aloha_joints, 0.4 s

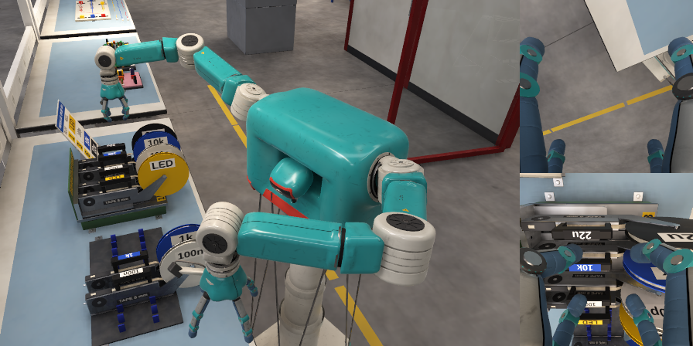R joints 97 111 -111 68 -68 84 37, 294 -737 1149, 1 1 -100, -41 91 1, 60, tips 0 -37 123, 37 0 123, 0 37 123, -37 0 123. L joints 97 56 -81 88 -74 90 -38, 500 222 1171, 0 0 -100, 0 -100 0, 126, tips 0 73 123, 73 0 123, 0 -73 123, -73 0 123. Torso joints 557. Base. Camera 785 644 1848, -54 -62 -57, -77 64 2
[1.687, 0.977, -1.416, 1.544, -1.298, 1.564, -0.666, 1.00, 0.000, 0.073, 0.123, 0.073, 0.000, 0.123, 0.000, -0.073, 0.123, -0.073, 0.000, 0.123, 1.694, 1.930, -1.939, 1.184, -1.194, 1.469, 0.644, 0.47, 0.000, -0.037, 0.123, 0.037, 0.000, 0.123, 0.000, 0.037, 0.123, -0.037, 0.000, 0.123, 0.557, 0.000, 0.000, 0.000]

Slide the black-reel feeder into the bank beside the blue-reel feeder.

[1.687, 0.977, -1.416, 1.544, -1.298, 1.564, -0.666, 1.00, 0.000, 0.073, 0.123, 0.073, 0.000, 0.123, 0.000, -0.073, 0.123, -0.073, 0.000, 0.123, 1.707, 1.940, -1.915, 1.185, -1.211, 1.505, 0.649, 0.48, 0.000, -0.037, 0.123, 0.037, 0.000, 0.123, 0.000, 0.037, 0.123, -0.038, 0.000, 0.123, 0.557, 0.000, 0.000, 0.000]
